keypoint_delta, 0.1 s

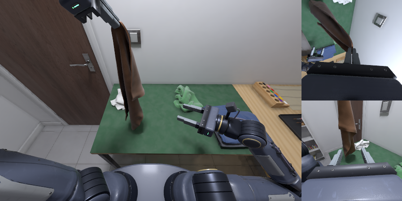R 135 379 266, -85 18 50, 51 0 86, 60. L -98 82 353, 34 74 58, -10 -58 81, 3. Base. Head 0 49. Camera 1461, 0 75 66, 100 0 0

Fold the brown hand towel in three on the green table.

L500500500500502496499497504 B500500500
